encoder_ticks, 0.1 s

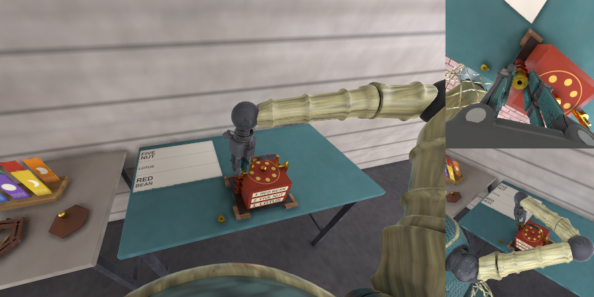R joints 114 51 68 129 100 79 -128, 566 -161 198, 1 0 -100, 37 -93 0, 26. Torso joints 617. Base. Head -10 41. Camera 133 -15 694, 74 -13 -66, -17 -98 0
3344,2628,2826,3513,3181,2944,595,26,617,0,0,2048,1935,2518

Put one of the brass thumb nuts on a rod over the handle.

3329,2631,2843,3514,3175,2955,392,0,618,0,0,2048,1936,2518
